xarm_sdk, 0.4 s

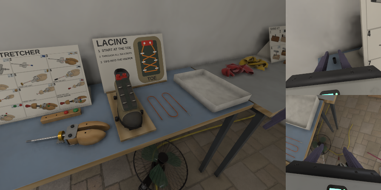R 387 -352 145, 33 -11 -94, -78 -59 -20, 84. L 573 805 75, 83 27 -50, 31 -95 0, 40. Base. Head 4 36. Camera 158 7 427, 81 6 -58, 8 -100 0
right.set_servo_cartesian([386.8, -352.1, 144.6, -167.8, -16.0, -56.3])
right.set_gripper_position(556)
left.set_servo_cartesian([573.2, 804.9, 74.8, -179.9, -60.3, 17.7])
left.set_gripper_position(266)
base.move(0.0, 0.0, 0.0)
head.move(4.3, 35.5)

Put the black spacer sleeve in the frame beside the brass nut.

left.set_servo_cartesian([572.6, 805.4, 42.3, -179.9, -60.3, 17.7])
